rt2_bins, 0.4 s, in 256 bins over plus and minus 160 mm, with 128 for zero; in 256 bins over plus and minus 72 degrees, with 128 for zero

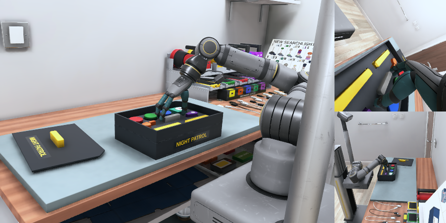R 381 48 95, 18 0 -98, 4 100 1, 76, tips 13 -4 104, 18 88 104, 3 81 105. Base. Camera -229 650 360, 69 -66 -29, -68 -73 4

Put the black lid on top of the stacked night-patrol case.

0 147 165 144 128 131 100 0 128 121 127 128 136 124 128 137 127 128 128 128
